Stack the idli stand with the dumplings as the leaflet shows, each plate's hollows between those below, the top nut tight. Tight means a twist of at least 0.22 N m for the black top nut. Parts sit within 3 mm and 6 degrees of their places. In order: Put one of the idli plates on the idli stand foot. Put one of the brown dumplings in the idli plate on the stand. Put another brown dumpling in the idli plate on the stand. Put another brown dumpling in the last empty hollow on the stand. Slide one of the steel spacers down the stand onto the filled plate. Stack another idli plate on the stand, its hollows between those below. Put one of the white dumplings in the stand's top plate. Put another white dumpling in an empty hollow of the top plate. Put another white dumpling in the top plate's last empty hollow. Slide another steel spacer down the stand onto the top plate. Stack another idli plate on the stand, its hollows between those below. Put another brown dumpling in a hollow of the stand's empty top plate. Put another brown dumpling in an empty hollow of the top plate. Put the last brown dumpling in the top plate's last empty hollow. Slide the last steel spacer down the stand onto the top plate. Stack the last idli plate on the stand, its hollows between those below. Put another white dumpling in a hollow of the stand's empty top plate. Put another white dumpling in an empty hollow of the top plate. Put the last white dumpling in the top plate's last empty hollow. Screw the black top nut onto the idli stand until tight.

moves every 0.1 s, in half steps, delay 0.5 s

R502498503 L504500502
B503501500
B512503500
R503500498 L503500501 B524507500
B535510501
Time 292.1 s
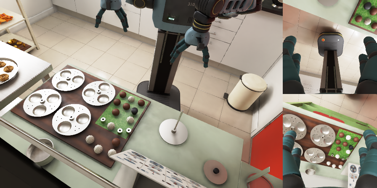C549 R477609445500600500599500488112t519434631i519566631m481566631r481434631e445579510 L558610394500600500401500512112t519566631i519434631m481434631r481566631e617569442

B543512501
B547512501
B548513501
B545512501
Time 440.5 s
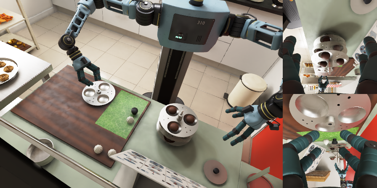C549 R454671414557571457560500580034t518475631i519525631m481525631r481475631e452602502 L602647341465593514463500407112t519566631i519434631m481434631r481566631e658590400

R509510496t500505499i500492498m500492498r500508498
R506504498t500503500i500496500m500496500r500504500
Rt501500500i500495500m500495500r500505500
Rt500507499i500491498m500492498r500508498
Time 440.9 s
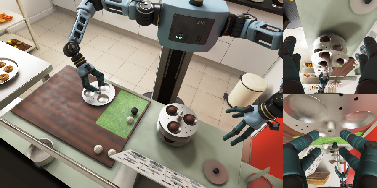C549 R460679410557570458560500580034t518475631i519525631m481525631r481475631e450604498 L602647341465593514463500407112t519566631i519434631m481434631r481566631e658590400

Rt500514495i500481492m500481492r500519492
Rt500520491i500471485m500473485r500527485
Rt500515494i500478490m500484492r500516492
Rt500508498i500487495m500499500r500501500
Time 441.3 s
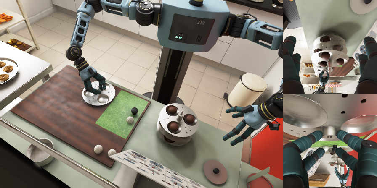C549 R462682409557570458560500580022t518480631i519519630m481518630r481482630e450604496 L602647341465593514463500407112t519566631i519434631m481434631r481566631e658590400

R504494502t500507498
R507472500
R517442493t500508497
R547418476e506494520
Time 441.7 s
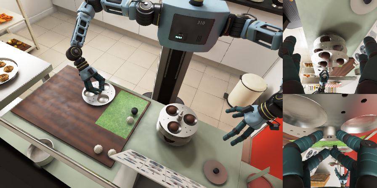C549 R462682409557570458560500580018t518483630i519517630m481506626r481494626e450604496 L602647341465593514463500407112t519566631i519434631m481434631r481566631e658590400

R582408460t500510496i500486494m500496498r500504498
R609414444500500500500t500512496i500482493m500493497r500507497
R623422435t500514495i500479491m500490495r500510495
R628430432499502498500t500515494i500476489m500488494r500512494
R630432432t500517493i500473487m500486492r500514492
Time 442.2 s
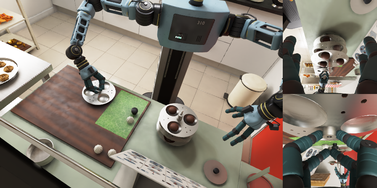C549 R463678408557571458560500580018t519482631i519517630m481507627r481493627e450603497 L601647341465593514463500407112t519566631i519434631m481434631r481566631e658590400

R632432434t500519492i500471484m500483490r500517490
R632430434
R632430434499502498500
R630432432
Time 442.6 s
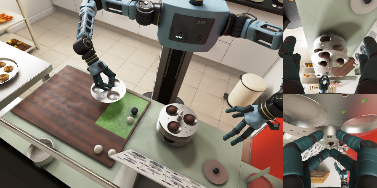C549 R480663399556571458560500580018t519483630i519517631m481506627r481494627e450603496 L602647341465593514463500407112t519566631i519434631m481434631r481566631e658589400

R632434431e512512360
R634440430
R637452431498502501500
R638468430
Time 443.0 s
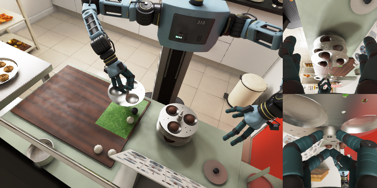C549 R503651387556571457561500579017t519483630i519516630m481505627r481495627e447605483 L602647341465593514463500407112t519566631i519434631m481434631r481566631e658589400

R637488431
R627500435499502498500
R601508450
R570506465497502499500
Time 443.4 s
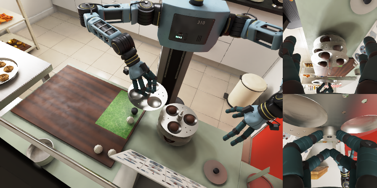C549 R529639373556571457561500579017t519483630i519516630m481505627r481495627e451608452 L602647341465593514463500407112t519566631i519434631m481434631r481566631e658589400

R537504483
hold
hold
hold
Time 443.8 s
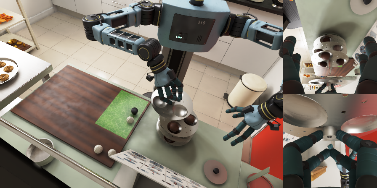C549 R550637362555571457562499579017t519483630i519516630m481505627r481495627e461608434 L602647341465593514463500407112t519566631i519434631m481434631r481566631e658589400

hold
R498508501
R498516501
R498522501
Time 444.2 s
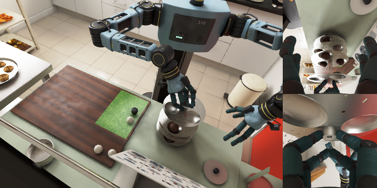C549 R559638357555571456563500578017t519483630i519516630m481505627r481495627e468609427 L602647341465593514463500407112t519566631i519434631m481434631r481566631e659589400

R498522501e502504499
R499516503
hold
hold
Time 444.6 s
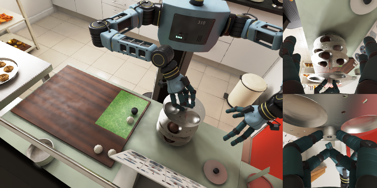C549 R559638357555571456563500578017t519483630i519516630m481505627r481495627e467609427 L602647341465593514463500407112t519566631i519434631m481434631r481566631e658589400

hold
R499512503
R499524503
R499528503
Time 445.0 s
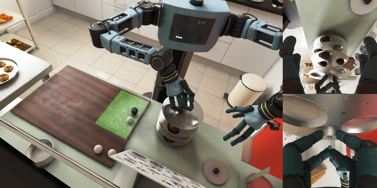C549 R559642357555571456563500578017t519483630i519516630m481505627r481495627e467610427 L602647341465593514463500407112t519566631i519434631m481434631r481566631e658589400

R499520503t500514494i500478489m500488493r500512493
R499514503t500505498i500492497m500496498r500504498
R499508503t500499500i500501500m500501500r500499500
Rt500497500i500503500m500503500r500497500
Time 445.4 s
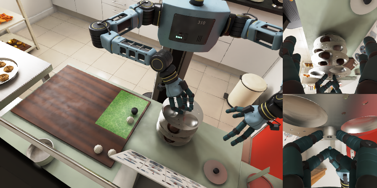C549 R559644357555571456563500578017t519483630i519516630m481505627r481495627e467610427 L602647341465593514463500407112t519566631i519434631m481434631r481566631e658589400

Rt500495500i500505500m500505500r500495500
Rt500492500i500507500m500513502r500487502
Rt500491500i500508500m500514503r500486503
Rt500492501i500505500m500513503r500487503
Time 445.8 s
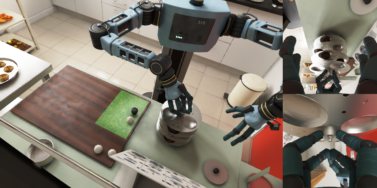C549 R559648357555570456563500578019t519482630i519517630m481506627r481494627e467612427 L602647341465593514463500407112t519566631i519434631m481434631r481566631e658589400

R496498505t500489501i500506501m500513503r500487503
R479484516501504502500t500490501m500510502r500490502
R455472530501508502500t500491500m500507501r500493501
R415470530505518504500t500501500i500502500r500496500
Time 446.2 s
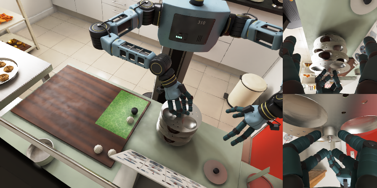C549 R559648357555571455563500578030t519477630i519523631m481514628r481487628e467612428 L602647341465593514463500407112t519566631i519434631m481434631r481566631e658589400

R379482520506528506500t500505500
R360508492510536508500t500506500e454486564
R355536467510540508500t500504500
R358554448511542509500
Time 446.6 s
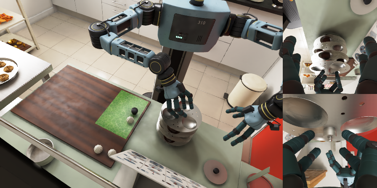C549 R557647358554571455564500577047t519465631i519529631m481527631r481473631e466612428 L602647341465593514463500407112t519566631i519434631m481434631r481566631e658589400

R359560443511542509500
R360560442512542507500
R361560443512540507500
R361560443512540507500
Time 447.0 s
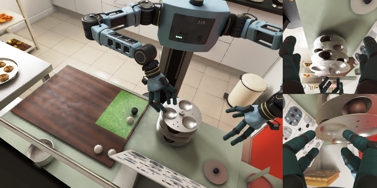C549 R536645360544574449576500565045t519468631i519530631m481530631r481470631e457609439 L602646341465593514463500407112t519566631i519434631m481434631r481566631e658589400

R361560443512542507500
R360560442511542505500e519512468
R367556444511540505500e525510462
R387548453508534504500e527510461
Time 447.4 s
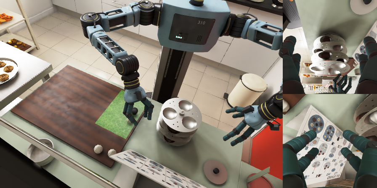C549 R510656349527580446590499544044t519470631i519530631m481530631r481470631e455611444 L602647341465593514463500407112t519566631i519434631m481434631r481566631e658589400

R415536466507528503500
R449520481
hold
R496500501499504503500
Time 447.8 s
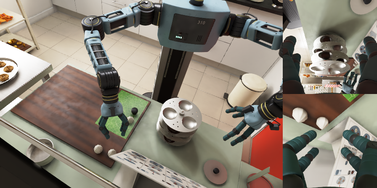C549 R485667338512584448598499521044t519470631i519530631m481530631r481470631e457613441 L602647341465593514463500407112t519566631i519434631m481434631r481566631e658589400

hold
R503498501
R502502499
R503524491
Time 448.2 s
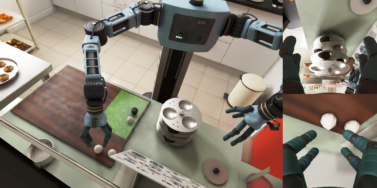C549 R471673332504587450600499507044t519470631i519530631m481530631r481470631e460615436 L602647341465593514463500407112t519566631i519434631m481434631r481566631e659589400

R505548482
R506556479
R505548482t500506500i500494500m500494500r500506500
R505530489t500501500i500498500m500498500r500502500
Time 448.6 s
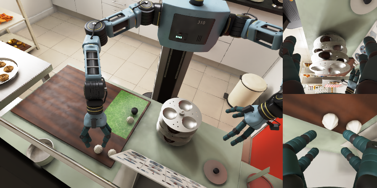C549 R471673332503587450600500505044t519470631i519530631m481530631r481470631e461615435 L602647341465593514463500407112t519566631i519434631m481434631r481566631e658589400

R502514496t500503499i500495499m500495499r500505499
Rt500505500i500495500m500495500r500505500
R501500502t500505500i500495500
Ri500495500m500496500r500504500
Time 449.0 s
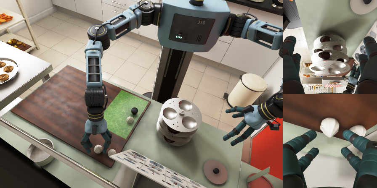C549 R471681329503587450600500506044t519470631i519530631m481530631r481470631e464618432 L602647341465593514463500407112t519566631i519434631m481434631r481566631e658589400

Rt500499500i500501500m500496500r500504500
Rt500503499i500496499m500497499r500503499
Rm500497499
Rt500504499i500495499r500502499
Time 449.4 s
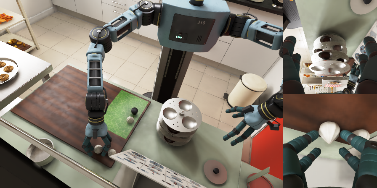C549 R472684327503587450600500506033t519475631i519525631m481523631r481476631e466620430 L602647341465593514463500407112t519566631i519434631m481434631r481566631e659589400

hold
R502498503
hold
hold
hold
